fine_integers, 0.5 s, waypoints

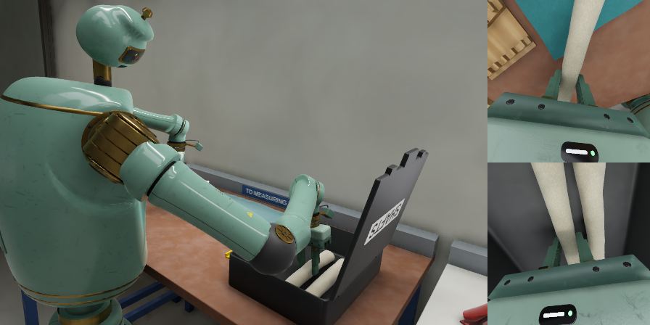R 528 -240 32, 4 -13 -99, 34 -93 14, 28. L 358 336 126, -1 0 -100, -43 -90 0, 28. Base. Camera -37 -833 509, 49 84 -24, 87 -50 4
52769,-24019,3170,29628,5161,310,2820,35784,33649,12621,30615,-6919,-88,2841,0,0,0

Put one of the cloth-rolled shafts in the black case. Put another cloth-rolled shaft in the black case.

52724,-24010,2860,29616,5178,324,1901,35762,33668,12844,30615,-6913,-69,1854,4,-3,-1
